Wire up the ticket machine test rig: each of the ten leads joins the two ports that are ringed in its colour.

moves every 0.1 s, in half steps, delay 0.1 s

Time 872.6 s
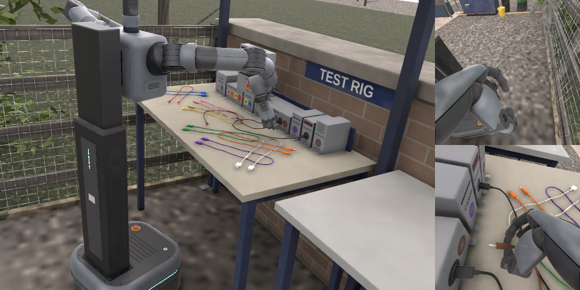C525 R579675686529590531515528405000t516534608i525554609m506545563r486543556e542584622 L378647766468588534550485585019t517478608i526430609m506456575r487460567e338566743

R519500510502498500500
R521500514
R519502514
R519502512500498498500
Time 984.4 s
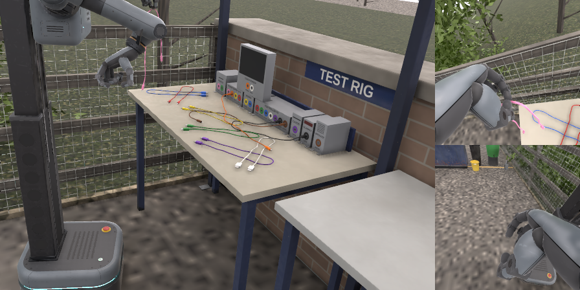C525 R430597548510588454401514505019t517522608i526570609m506544575r487540567e389517528 L420564800518597516576497435000t518463608i524450609m506455564r486457556e344506769

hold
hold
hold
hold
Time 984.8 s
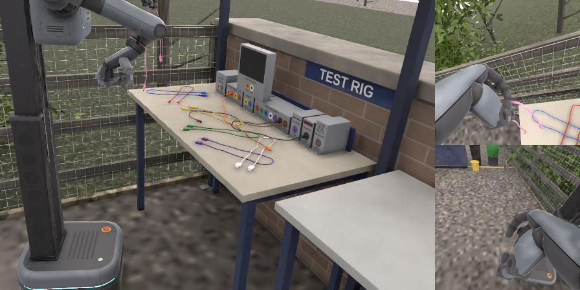C525 R430597548510588454401514505019t517522608i526570609m506544575r487540567e389517528 L420564800518597516576497435000t518463608i524450609m506455564r486457556e344506769

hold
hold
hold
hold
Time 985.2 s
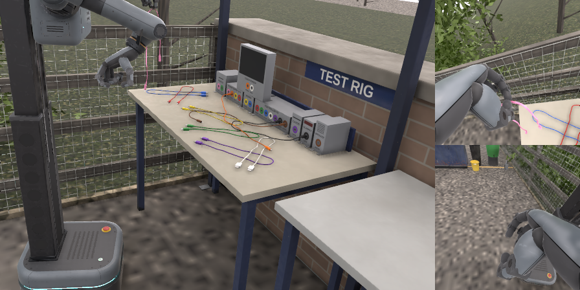C525 R430597548510588454401514505019t517522608i526570609m506544575r487540567e389517528 L420564800518597516576497435000t518463608i524450609m506455564r486457556e344506769

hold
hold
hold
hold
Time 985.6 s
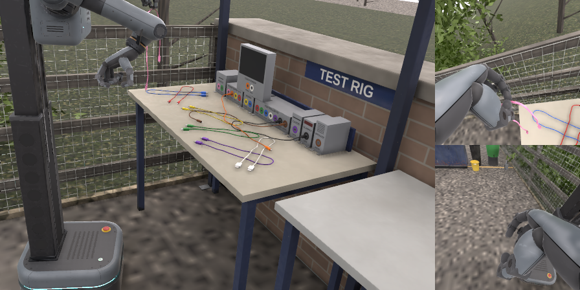C525 R430597548510588454401514505019t517522608i526570609m506544575r487540567e389517528 L420564800518597516576497435000t518463608i524450609m506455564r486457556e344506769

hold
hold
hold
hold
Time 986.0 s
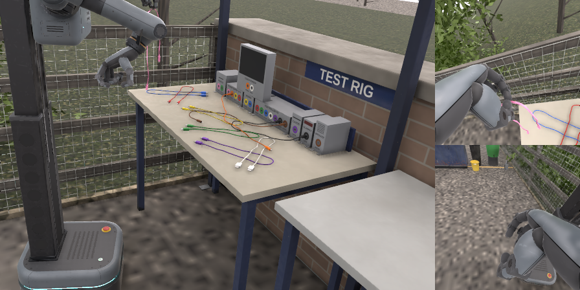C525 R430597548510588454401514505019t517522608i526570609m506544575r487540567e389517528 L420564800518597516576497435000t518463608i524450609m506455564r486457556e344506769

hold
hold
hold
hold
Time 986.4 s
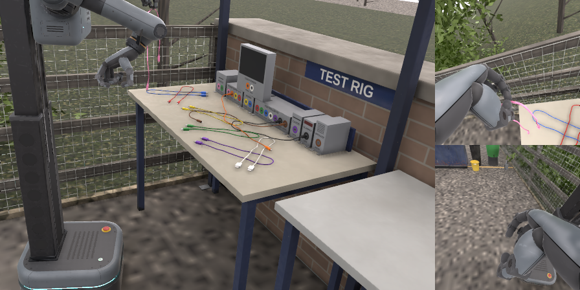C525 R430597548510588454401514505019t517522608i526570609m506544575r487540567e389517528 L420564800518597516576497435000t518463608i524450609m506455564r486457556e344506769

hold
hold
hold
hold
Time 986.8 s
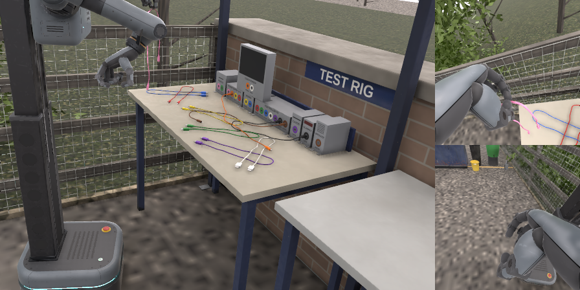C525 R430597548510588454401514505019t517522608i526570609m506544575r487540567e389517528 L420564800518597516576497435000t518463608i524450609m506455564r486457556e344506769

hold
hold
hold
L505504507500496500500
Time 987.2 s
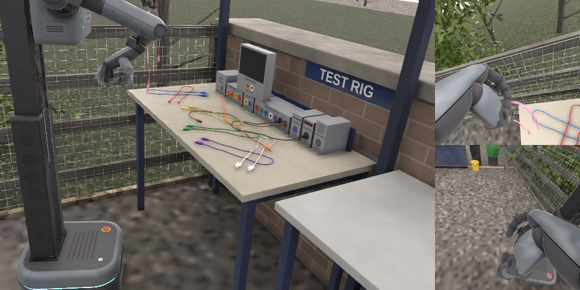C525 R430597548510588454401514505019t517522608i526570609m506544575r487540567e389517528 L420564800518597516576497435000t518463608i524450609m506455564r486457556e344506769

L513510513500492500500
L524520521500488500500
L533528526500488500500
L536538520
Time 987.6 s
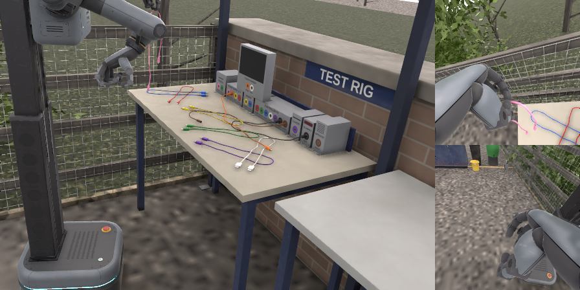C525 R430597548510588454401514505019t517522608i526570609m506544575r487540567e389517528 L425568804517597517580497441000t518463608i524450609m506455564r486457556e351511772

L535544508
L529544489502506498500
L523542472500512498500
L515542459500512500500
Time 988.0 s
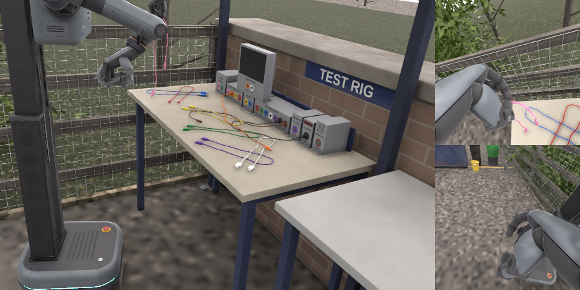C525 R431597548510588454401514505019t517522608i526570609m506544575r487540567e389517528 L432578803518597517578496438000t518463608i524450609m506455564r486457556e357516775

L511540455500512500500
L511540453500510500500
L509538453500506500500
L507538453500504500500
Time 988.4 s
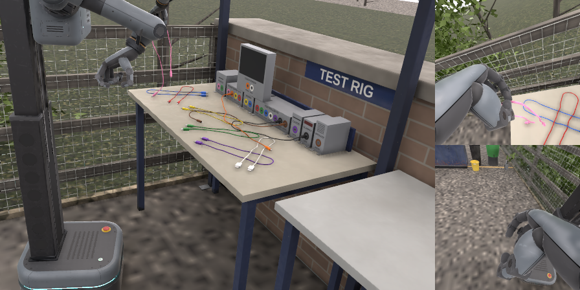C525 R430597548510588454401514505019t517522608i526570609m506544575r487540567e389517528 L434586794519597516574497433000t518463608i524450609m506455564r486457556e359518775

L507536451500504500500
L507536451498504500500
L507536451
L507538451500502500500
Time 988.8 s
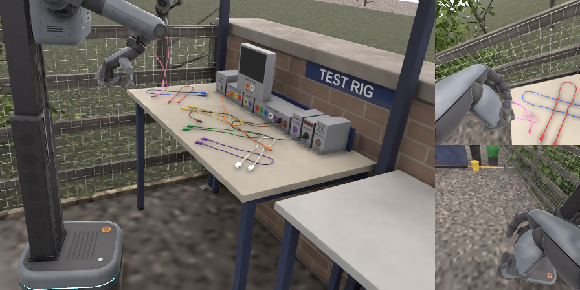C525 R430597548510588454401514505019t517522608i526570609m506544575r487540567e389517528 L436595782519597515572497431000t518463608i524450609m506455564r486457556e364524777

L509540453
L511540455500502500500
L513540455
L513540455498504500500
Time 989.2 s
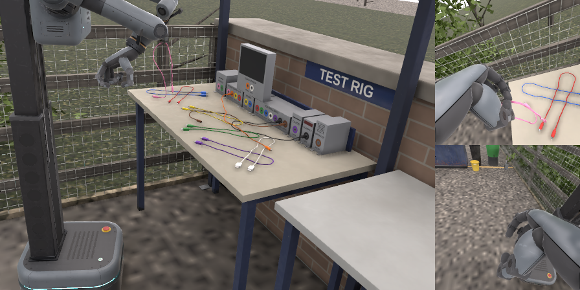C525 R430597548510588454401514505019t517522608i526570609m506544575r487540567e389517528 L439604772519597515571497429000t518463608i524450609m506455564r486457556e371531777

L513542455
L513544457500502500500
L515542459500502500500
L516542460500504500500
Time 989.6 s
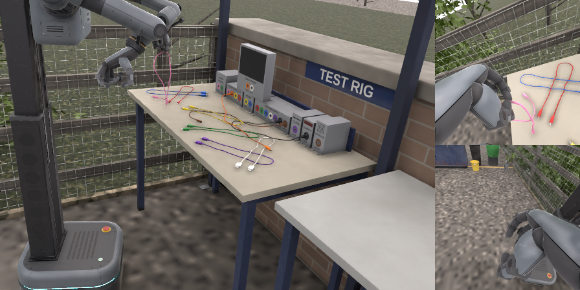C525 R430597548510588454401514505019t517522608i526570609m506544575r487540567e389517528 L442613762519597514569497428000t518463608i524450609m506455564r486457556e378540776

L516544460
L516544460500502498500
L518542460500502500500
L518542460500504500500
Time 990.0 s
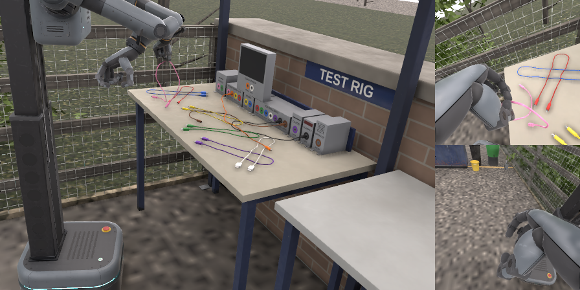C525 R430597548510588454401514505019t517522608i526570609m506544575r487540567e389517528 L446623753519597514568497427000t518463608i524450609m506455564r486457556e386549773

L518542460
L518544460500502500500
L520544462500502500500
L520542462
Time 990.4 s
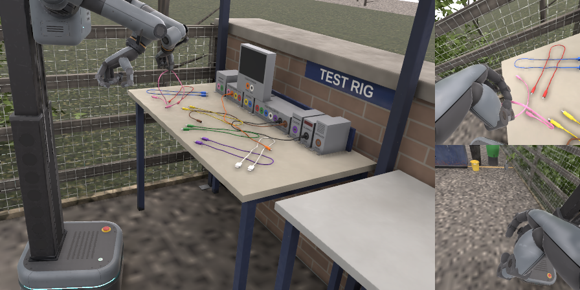C525 R430597548510588454401514505019t517522608i526570609m506544575r487540567e389517528 L450633744520597514566497425000t518463608i524450609m506455564r486457556e393557767

L520542462500504500500
L520542462
L520544462
L520544462500502498500
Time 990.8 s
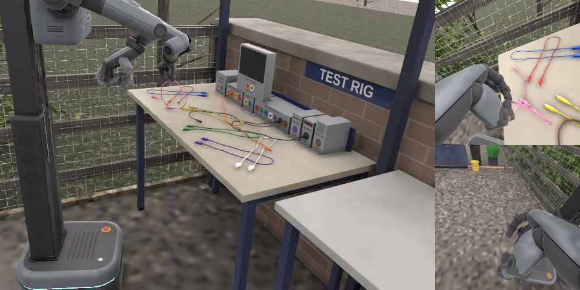C525 R430597548510588454401514505019t517522608i526570609m506544575r487540567e389517528 L455642736520597514565497424000t518463608i524450609m506455564r486457556e400564760

L520544462500504498500
L520546464
L520546466498504500500
L520546466
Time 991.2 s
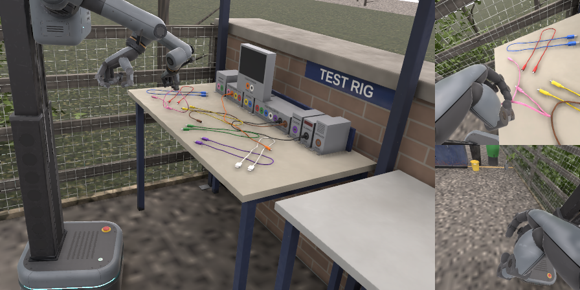C525 R430597548510588454401514505019t517522608i526570609m506544575r487540567e389517528 L459651729520597513564497423000t518463608i524450609m506455564r486457556e404569754

L520546466
L518548468500502500500
L518548468500504498500
L516550468500504498500
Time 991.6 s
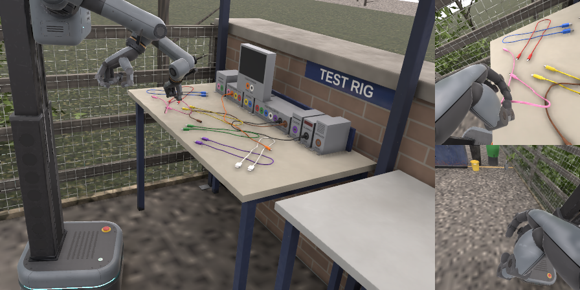C525 R430597548510588454401514505019t517522608i526570609m506544575r487540567e389517528 L463662722520597513562497422000t518463608i524450609m506455564r486457556e409575745

L515550471500504500500
L515552471
L515550473500502500500
L511546477
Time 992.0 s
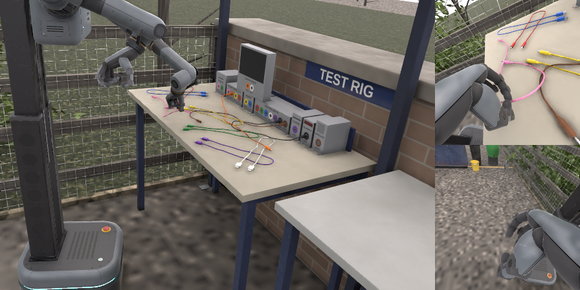C525 R430597548510588454401514505019t517522608i526570609m506544575r487540567e389517528 L467674715521597512561497421000t518463608i524450609m506455564r486457556e413580733

L508538479500502498500
L506528485
L505518490498502500500i499511492
L502510496t500494496i500504495m500501502r500501502
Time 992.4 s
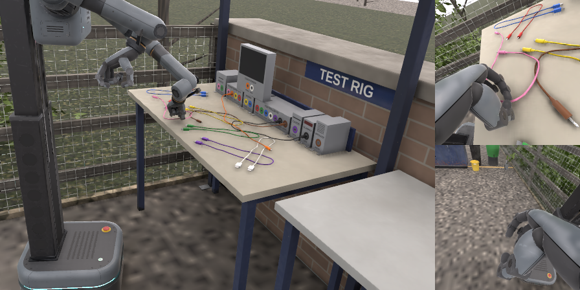C525 R430597548510588454401514505019t517522608i526570609m506544575r487540567e389517528 L469681711521597512560497420000t518463608i524450609m506455564r486457556e414584722

Lt499506500i501490499m500500506r500501505
Lt499515500i502480500m500502508r500503507
Lt500517501i502480501m500501508r500502507
Lt500511500i501488500r500501505
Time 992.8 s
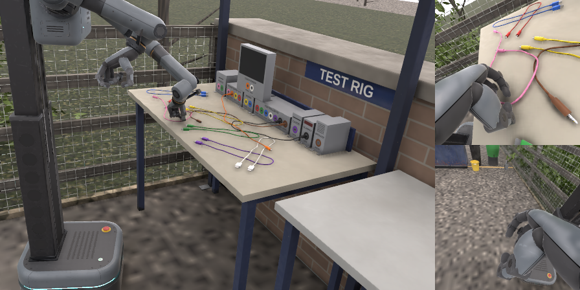C525 R430597548510588454401514505019t517522608i526570609m506544575r487540567e389517528 L469682711521597511559497420013t517474608i526433609m506457572r487460564e414584721

Lt500504500i500496500m500499503
hold
hold
Lr500500501
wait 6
L500490500
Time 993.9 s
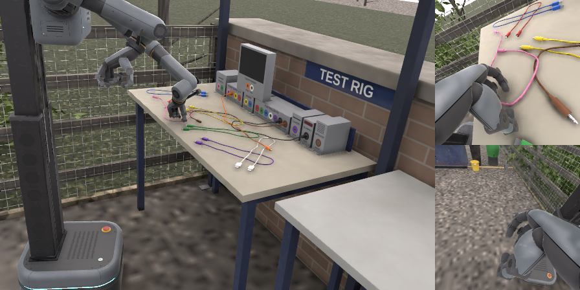C525 R430597548510588454401514505019t517522608i526570609m506544575r487540567e389517528 L469682711521597511559497420019t517478608i526429609m506456575r487460567e414584721

L500478500
L500468500
L500460500
L500450500
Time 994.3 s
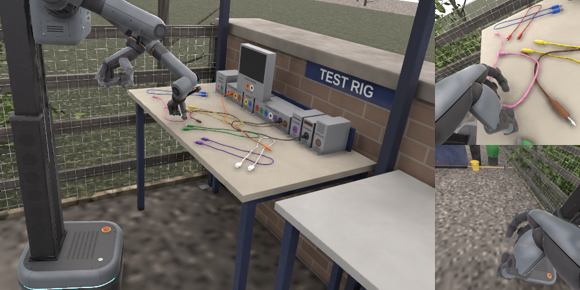C525 R430597548510588454401514505019t517522608i526570609m506544575r487540567e389517528 L469677710521597511559496419019t517478608i526429609m506456575r487460567e415582726

L500446500
L502454500
L500466500
L500482500
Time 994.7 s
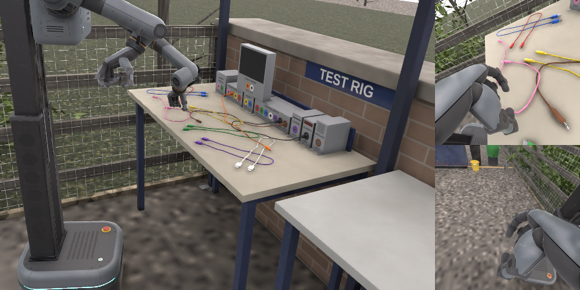C525 R430597548510588454401514505019t517522608i526570609m506544575r487540567e389517528 L469666710521597511559496419019t517478608i526429609m506456575r487460567e415577732

L500494500
hold
hold
L498490500500492498500t500497500i500503500
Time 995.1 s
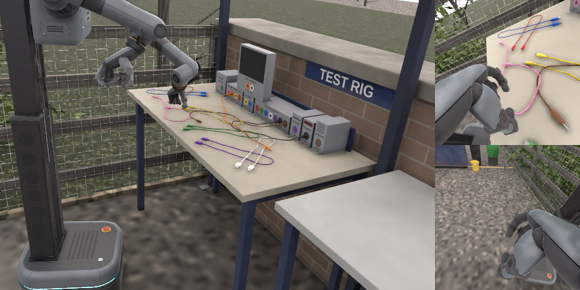C525 R430597548510588454401514505019t517522608i526570609m506544575r487540567e389517528 L469665710521597511559497420019t517478608i526429609m506456575r487460567e415577733

L494480499500480496500t500498499i500502499
L490468499501468494500t501495498i500505498m500500498r500499498
L486460496499458494500t500500499i500501500m500501500r500499500e503486510
L486456496497452492500t500497499i500503499m500500499r500500499
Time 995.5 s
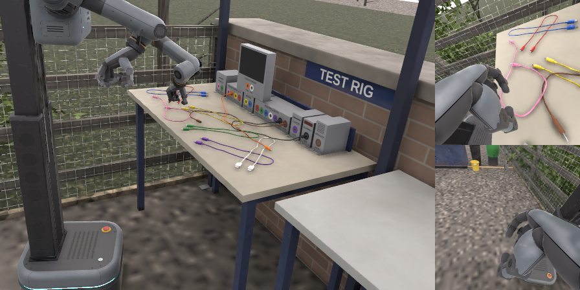C525 R430597548510588454401514505019t517522608i526570609m506544575r487540567e389517528 L467659710522596516573494432014t518475607i526433608m506456574r487460566e415577734

L486452496497448492500t500501501i500500501m500500501r500500501
L484450496499446494500t500499500i500502500e502486516
L484446496502446496500t500496499i499505499m500500498r500500498e508472517
L484442496504448496500t500500501i500499501m500500501r500501500e510466517
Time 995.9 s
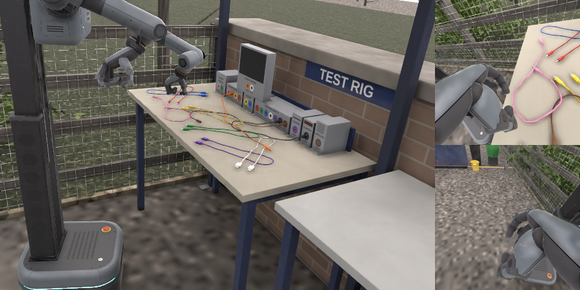C525 R430597548510588454401514505019t517522608i526570609m506544575r487540567e389517528 L464647709519595524595489470011t518473607i526435608m506456574r487459566e416572738

L482442498504448496500m500500501r500500501e508466519
L482442498504446498500e506464521
L484442498506446499500e506462521
L484442498506446499500e504460523
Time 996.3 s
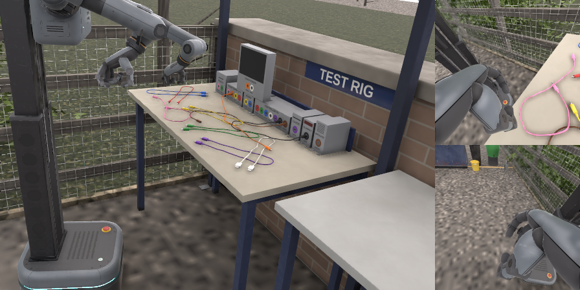C525 R430597548510588454401514505019t517522608i526570609m506544575r487540567e389517528 L459634709509593534599487509013t518474608i526433609m506456575r487460567e417564743

L484442498506446501500e499460524
L484442498506446501500e497458526
L484442498506446501500e493456529
L484440500506446503500e491458529
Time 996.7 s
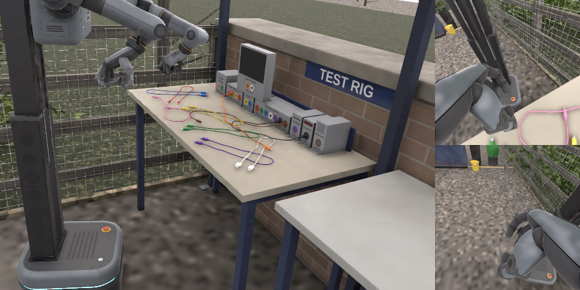C525 R430597548510588454401514505019t517522608i526570609m506544575r487540567e389516528 L456622709496592539589485543013t518474608i526433609m506456575r487459567e417557747

L484442500506448503500e485466531
L482442500506448503500e478478532
L484444500506448503500
L486452500504454504500
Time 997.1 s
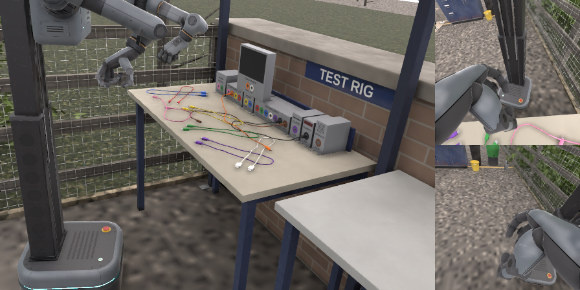C525 R430597548510588454401514505019t517522608i526570609m506544575r487540567e389517528 L451607709477589538562483577013t518474608i526433609m506456575r487459567e412548756

L488460501504462504500
L492470501502472502500
L494480501502482502500
L496490500500490502500
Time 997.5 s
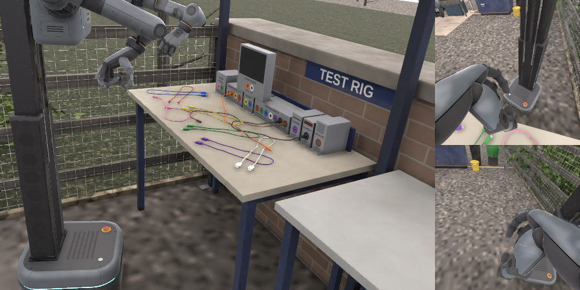C525 R430597548510588454401514505019t517522608i526570609m506544575r487540567e389517528 L449601709468588534545483588013t518474608i526433609m506456575r487459567e408546759

hold
L500500500500500500500
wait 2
R500506500 L500506500
R500516500e500516500 L500516500e500516500
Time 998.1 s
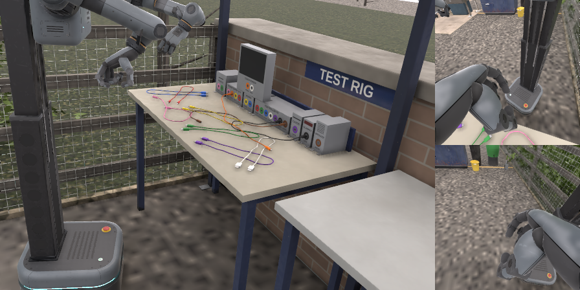C525 R430597548510588454401514505019t517522608i526570609m506544575r487540567e389517528 L448600708466588533542483589013t518474608i526433609m506456575r487459567e407546760

R500526500e498530500 L500528500e500530500
R500534500e498538500 L500536500e500538500
R500544500e502540500 L502542500e500542500
R500554500e506544501 L500552500e500546498
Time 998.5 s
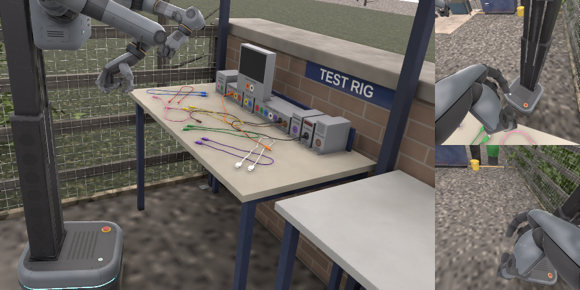C525 R430604548510588454401514505019t517522608i526570609m506544575r487540567e389524528 L448607708466588533543483589013t518474608i526433609m506456575r487459567e408554760

R500548500e504544500 L500548500e500544500
R500540500e498542500 L500542502e500542500
R500540500e498542500 L500542502e500542500
R498542502e500542500 L498542500e500542500
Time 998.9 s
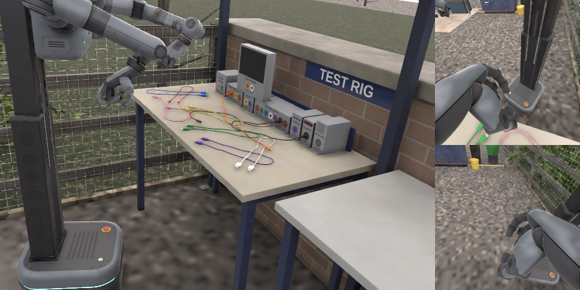C525 R431615548510588454401514505019t517522608i526570609m506544575r487540567e389534528 L449618709466588533543483589013t518474608i526433609m506456575r487459567e407564760

R500540502e500542500 L500538500e500540500
R500542500e500542500 L500542500e500542500
R500540500e500542500 L500542500e500542500
R500540500e500542500 L500540500e500542500
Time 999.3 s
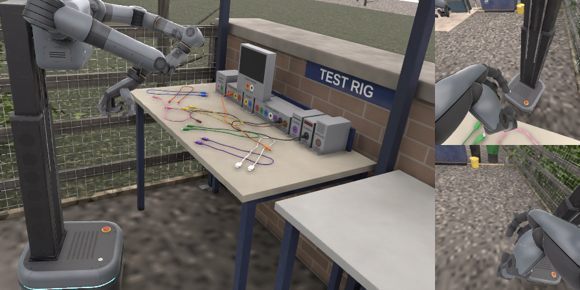C525 R430624548510588454401514505019t517522608i526570609m506544575r487540567e389543528 L449627709466588533543483589013t518474608i526433609m506456575r487459567e408573760

R500540500e500542500 L500540500e500542500
R500540500e500542500 L498540500e500542500
R500542500e500542500 L500542500e500540500
R498542500e500542500 L500542500e500540500
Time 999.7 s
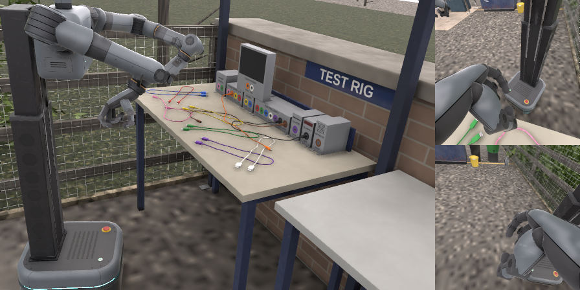C525 R431633548510588454401514505019t517522608i526570609m506544575r487540567e389553528 L448636708466588533543483589013t518474608i526433609m506456575r487459567e408582760

R500540500e498540500 L500540500e500540500
R500540500e500540500 L500540500e500542500
R500540500e500540500 L500540500e500542500
R500534500e498538500 L500534500e500538500
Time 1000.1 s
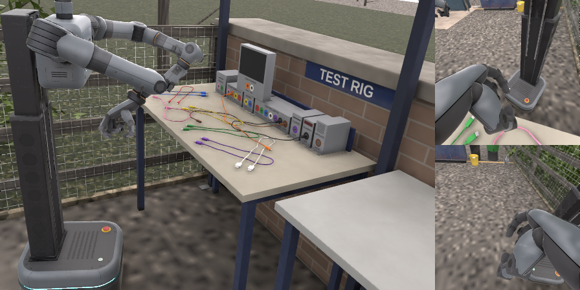C525 R430642548510588454401514505019t517522608i526570609m506544575r487540567e389562528 L449645708466588533543483589013t518474608i526433609m506456575r487459567e408592760

R500524500e494534499 L500524500e500532502
R498514500e494522499 L500514500e500520502
L498504500
hold
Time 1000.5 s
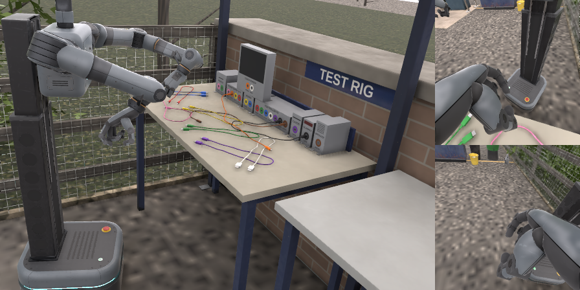C525 R430647548510588454401514505019t517522608i526570609m506544575r487540567e388567528 L449650708466588533543483589013t518474608i526433609m506456575r487459567e407596760

hold
hold
hold
B506500504
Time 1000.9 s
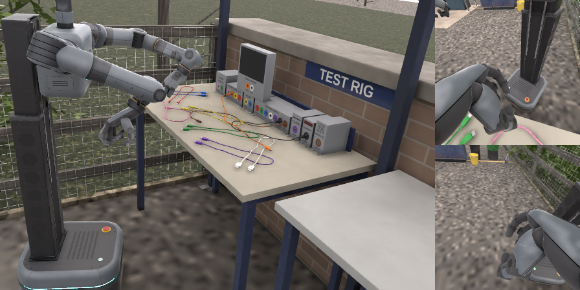C525 R430647548510588454401514505019t517522608i526570609m506544575r487540567e388567528 L449650708466588533543483589013t518474608i526433609m506456575r487459567e407596760

B516500512
B528501522
L510506505 B540501531
R511502505 B549502537
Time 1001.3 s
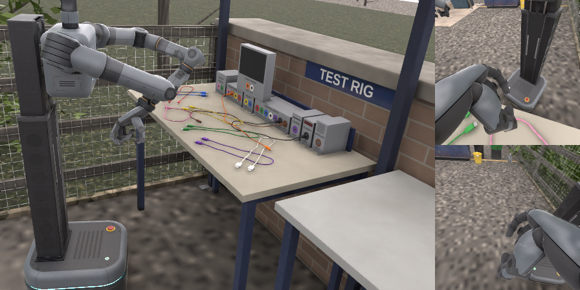C525 R443647553513588455401515501019t517522608i526570609m506544575r487540567e399567530 L453649714465588532538483591013t518474608i526433609m506456575r487459567e410596763

L506504505 B556502541
B561503544
B563503545
R500500502 B563503545
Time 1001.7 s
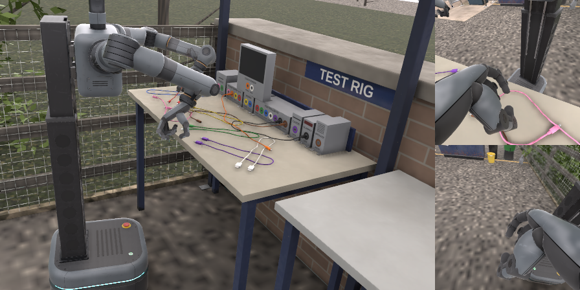C525 R480647572518588456402514488019t517522608i526570609m506544575r487540567e437567543 L469650733461588527526483595013t518474608i526433609m506456575r487459567e419596775

B560502542
B555502538
B547502534
B538501528
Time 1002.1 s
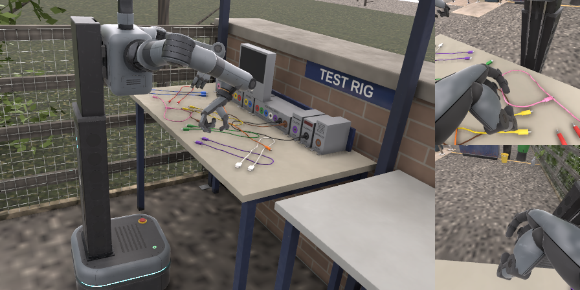C525 R518647598524588459404514474019t517522608i526570609m506544575r487540567e484567565 L484650756457588521513483598013t518474608i526433609m506456575r487459567e428596792

B527501519
B515501510
R495498493 L497498494
R493498493
